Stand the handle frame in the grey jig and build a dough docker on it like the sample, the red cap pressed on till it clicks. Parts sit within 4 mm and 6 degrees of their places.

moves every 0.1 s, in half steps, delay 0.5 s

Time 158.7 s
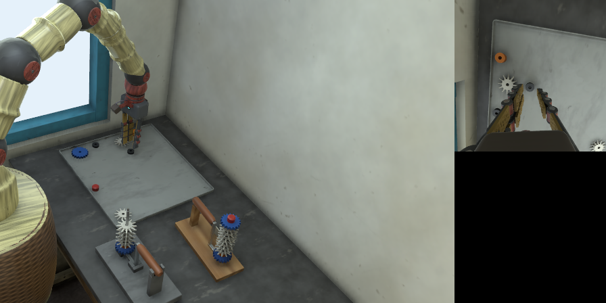C538 R466806639500600499576499435032e431659576

R503528500
R501536498
R501530498
R498522496
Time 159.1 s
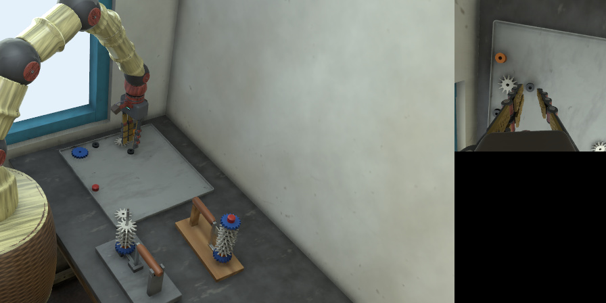C538 R466806639500600500576500435031e431659576

R498514496
R500504497
hold
hold
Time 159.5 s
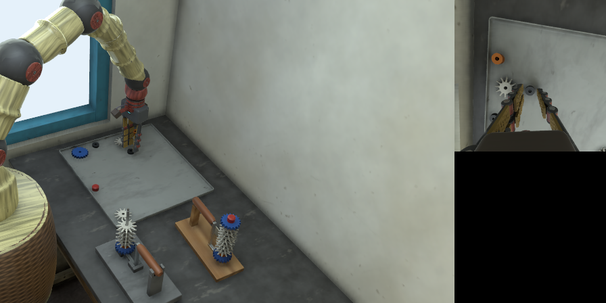C538 R466811639500600500576500435031e432663578

R500502497500500500468
hold
hold
hold
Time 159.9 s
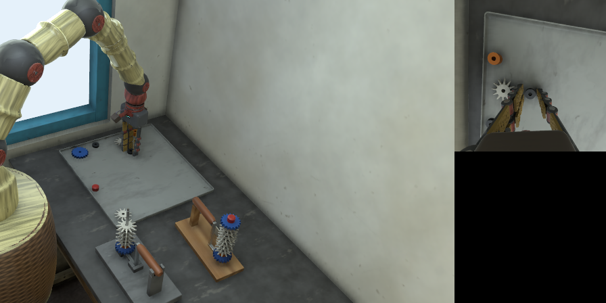C538 R466815639500600500576500435031e433665580

hold
hold
hold
hold
hold
